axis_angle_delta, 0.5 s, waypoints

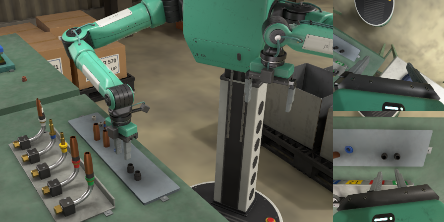R 578 -139 99, 0 0 -100, 25 97 0, 36. L 426 282 331, 0 0 -100, 0 100 0, 110. Base. Camera 1501 606 884, -75 -47 -47, -52 85 -1

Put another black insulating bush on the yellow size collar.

right position: -1.4 4.6 -4.7; rotation: -0.01 -0.18 -0.98 1.1
left position: 0.0 0.0 0.0
base: 0.0 0.0 0.0
